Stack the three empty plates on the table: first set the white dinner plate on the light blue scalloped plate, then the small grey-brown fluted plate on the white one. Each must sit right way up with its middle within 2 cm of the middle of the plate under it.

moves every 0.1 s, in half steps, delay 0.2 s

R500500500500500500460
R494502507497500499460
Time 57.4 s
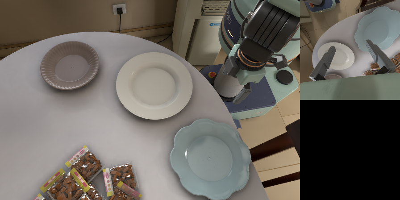C564 R559649331500600500519500402080e595516380

R482506515490498497460
R464510530483496494500
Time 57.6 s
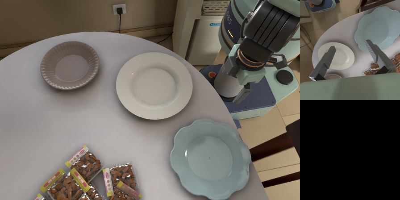C564 R559649331500600500519500402080e595516380

R448516543472494489500e438496545
R434520552467492487465e423500552
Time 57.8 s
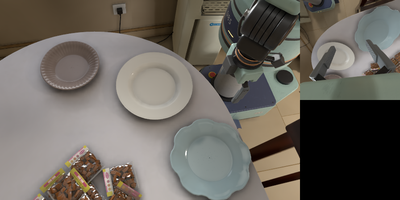C564 R558650333501600497519497402079e594516381

R427522557463492486500e414506556
R424522560461492487500e410514555
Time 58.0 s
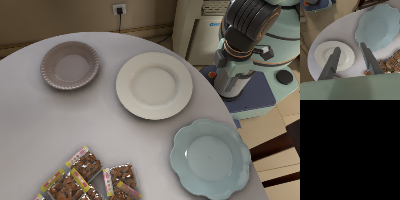C564 R553651336504599489521489403038e590515384

R426520560461490487500e405520559
R428520559463490486500
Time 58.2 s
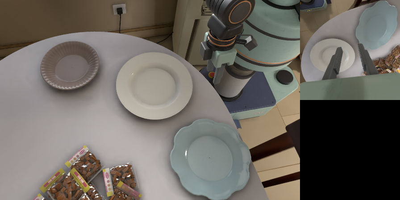C564 R547653341509597479522477405038e582516389

R426520560460490485500
R422520565460490485500
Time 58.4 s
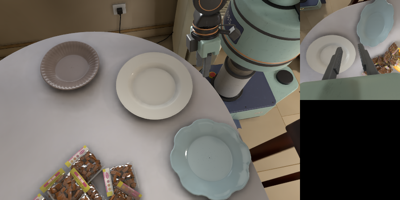C564 R541655347513594468523466409038e575517394

R417520569458490484500
R415520570456490485500
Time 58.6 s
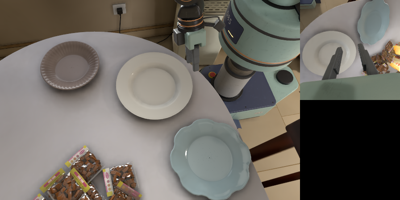C564 R534657352519589459524455414038e566520399

R418520571456490485500
R416518572456490485500
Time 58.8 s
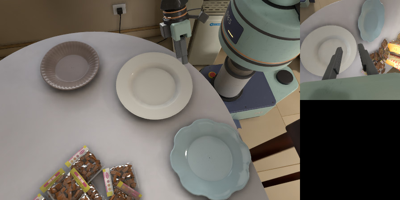C564 R527658358524582449524444421038e556524406

R417518574458490484500
R417518574458490484500
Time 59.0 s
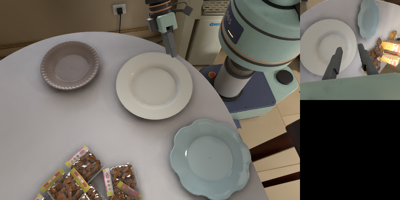C564 R520660364529574439523433430038e547531414

R417518576458490484500
R417516576458490484500e425620575
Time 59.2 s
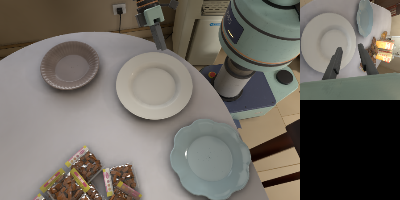C564 R513662370535564431522423440038e538538421

R417518574458490484500e432632570
R418524573458492484500e439644565
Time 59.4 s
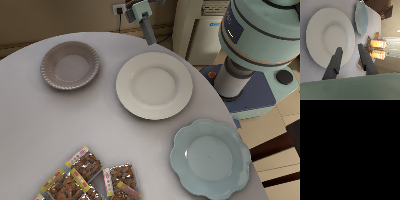C564 R506663376539553425520415450038e531548428

R428540563460492485500
R440558550463494486500
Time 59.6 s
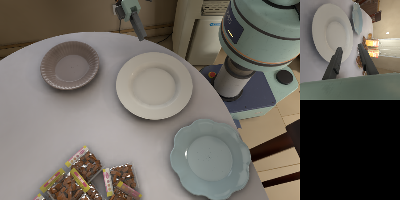C564 R499665383544541420517409462038e525558434

R465576522475494490500
R491584499
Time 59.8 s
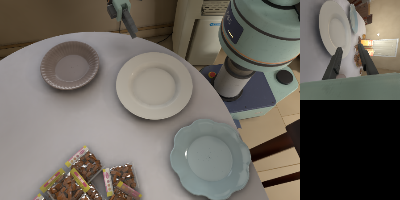C564 R492668389548530417513405473038e521571440

R506574483
R510556481
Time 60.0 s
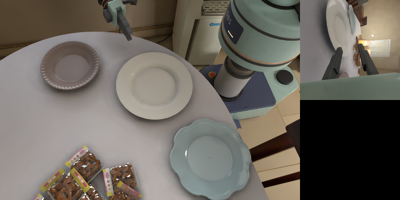C564 R489673391549523416511403480038e517585443

R507532489500502500500
hold
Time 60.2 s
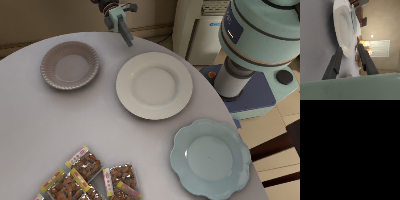C564 R490680390551521416511402482038e516592443

hold
hold
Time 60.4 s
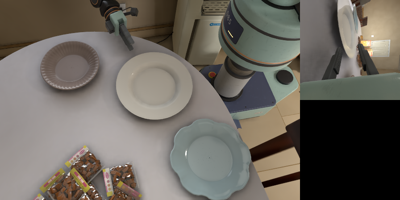C564 R490684388550521416510402482038e516595442

hold
R504508492
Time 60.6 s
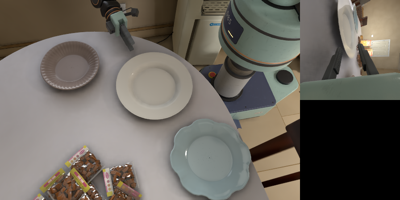C564 R491684388550521416510402482038e516595443

R509516484
R515522471
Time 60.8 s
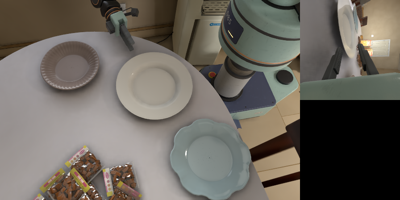C564 R490684388550521416510402482038e516595443

R521522464
R527518458
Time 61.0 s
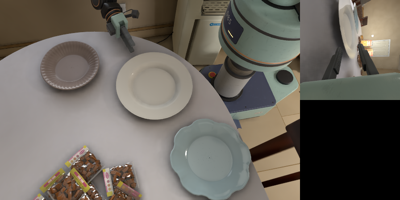C564 R491686387550521416510402482038e515596442

R529512453
R529506453
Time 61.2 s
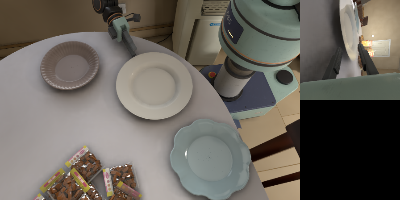C564 R493688383550521416510402482038e515597441

R526502456
R523500464
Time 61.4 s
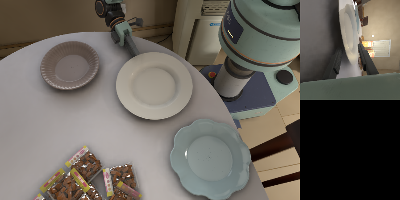C564 R495689379550521416510402482038e515597439

R519500470500500500462
R514498475e498494484
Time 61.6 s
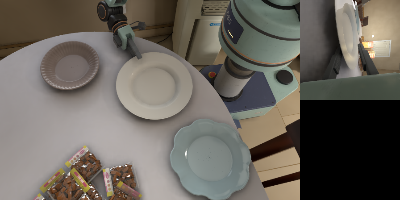C564 R497689376550521416510402482038e515596438

R512500481e498496484
R511498483
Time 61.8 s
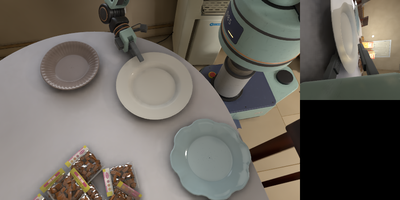C564 R499689374550521416510402482038e515595437

R510498486
R507496489
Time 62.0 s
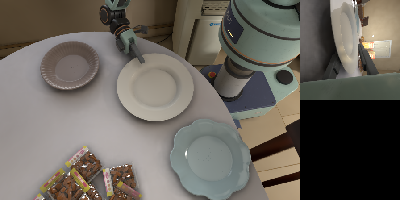C564 R500689372550521416510402482038e515595435

R507496491
R505494492
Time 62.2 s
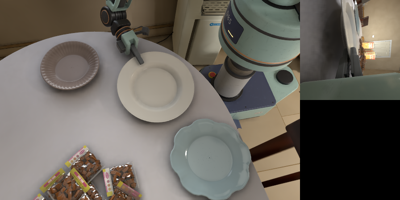C564 R501689370550521416510402481004e515594435

R506494493
R504492494
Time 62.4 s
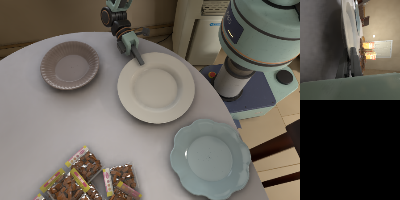C564 R501689370550522416511403481004e515593434

R504490494
R502478495492500496500
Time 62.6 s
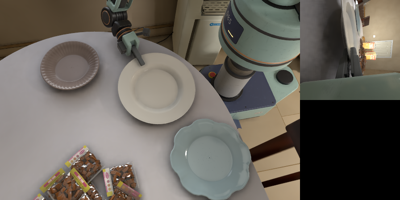C564 R502689369550523416511403480003e515593434

R504464494489500493500
R504452494486500492500
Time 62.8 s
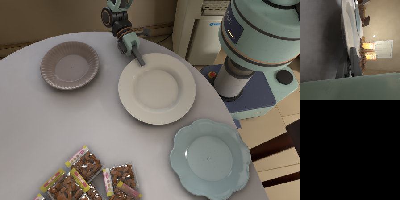C564 R502689368550523416511403480004e515592433

R506448493485500493500
R505462496487500494500
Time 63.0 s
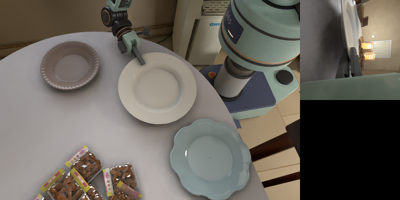C564 R502686368550520416510402483004e515592434

hold
R500490500
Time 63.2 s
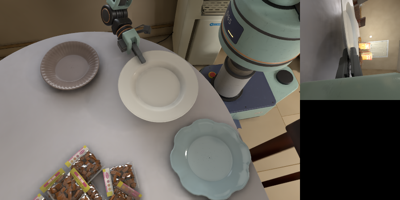C564 R503682367550517415509401486004e515590435

hold
hold
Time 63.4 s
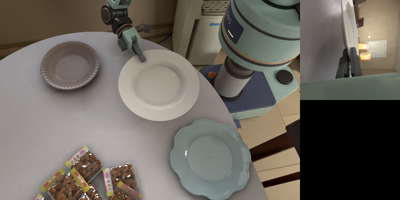C564 R503681367550515415508401487004e515589435

R500494500494500496500
R504494499
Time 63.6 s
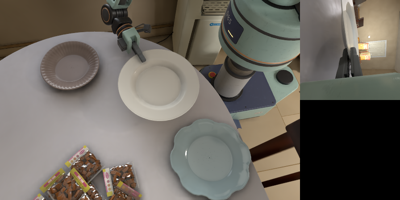C564 R503681367550515415508401487004e515589435

R510490486494498496500
R520484469
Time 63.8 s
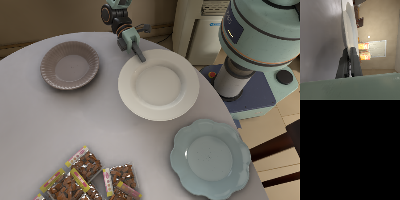C564 R502681367550515415508401487004e515589435

R538480441497494499500
R552482421497492499500
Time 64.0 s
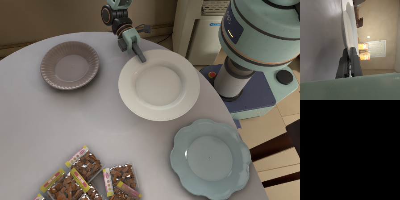C564 R503680366551514415507401488004e515590435

R564484403497490499500e503478439
R571490392497490497500e504484430
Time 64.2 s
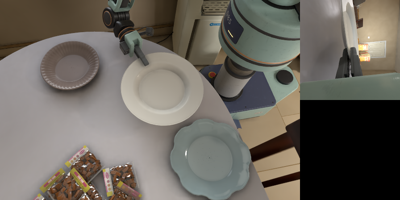C564 R505679363551514415507401488004e515588433

R573492387497490499500e505486428
R574494385497488499500e506494430
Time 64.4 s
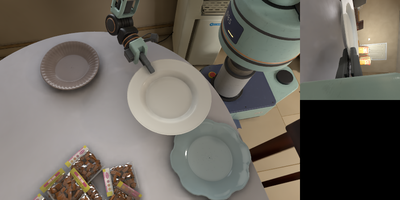C564 R512678353554515417508401487004e515586429

R574492385497488499500e506500431
R575494387497488499500e509500428
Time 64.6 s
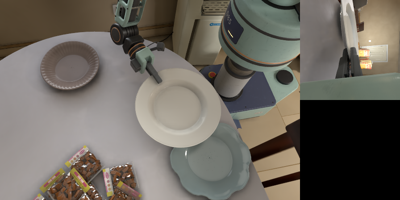C564 R518678343556516419509401487004e516584422

R575494387497490499500e509508428
R571500388497490499500e512510429
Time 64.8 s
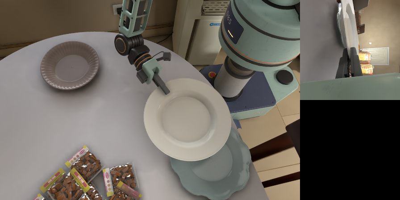C564 R524678333559517421510401487004e516584415

R567512398500492500500e512518429
R558526414503494501500e512522436
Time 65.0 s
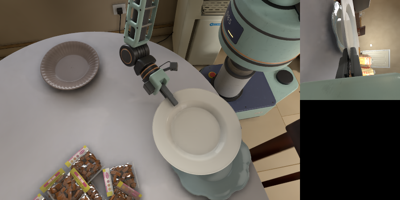C564 R530678323561518423511402486004e517584409

R541532440503496503500e510522452
R526532460503496501500e506524470
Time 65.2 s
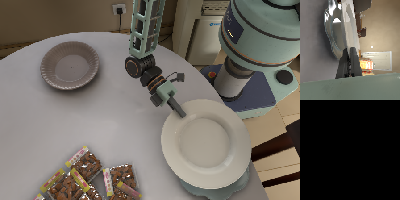C564 R536679314563519425513402485003e518585402

R512528481501498502500e502524482
R506524493e500520494
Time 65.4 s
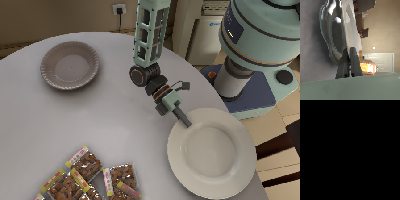C564 R539682310563521425514402484004e519586397

R502514499e499514498
R501504502497500497500e499508503
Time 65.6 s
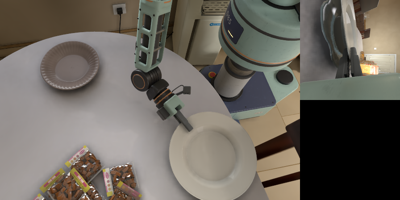C564 R540685307563524426516403482004e520588395

Re498504505
Re498504505
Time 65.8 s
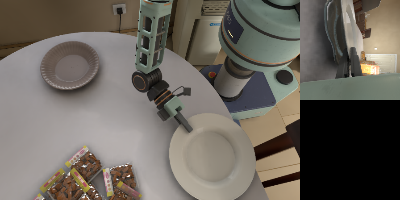C564 R540687307563524426516403482004e520589394

hold
hold
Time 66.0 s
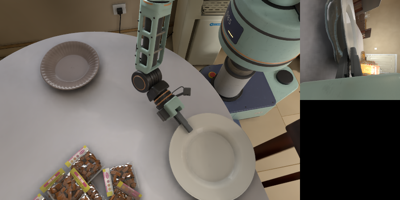C564 R540687307563524426516403482004e520590394

hold
hold
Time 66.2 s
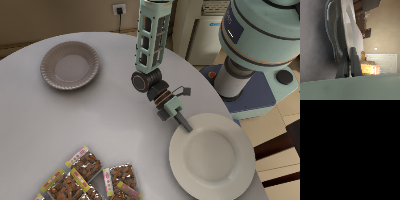C564 R540687307563524426516403482004e520590394

R502494499
R502492499
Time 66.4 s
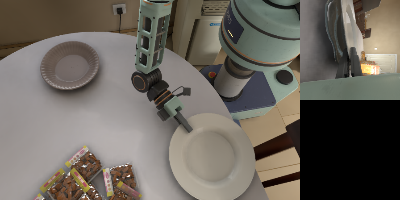C564 R540687307563524426516403482004e520590394

hold
hold
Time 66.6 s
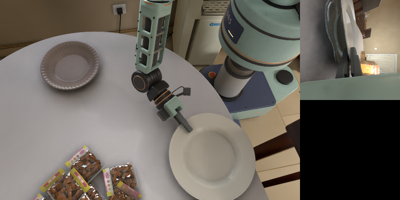C564 R540687307563524426516403482004e520590394

hold
R503498501500500500512
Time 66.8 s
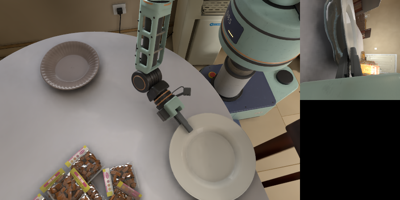C564 R540687307563524426516403482003e520589394

hold
hold
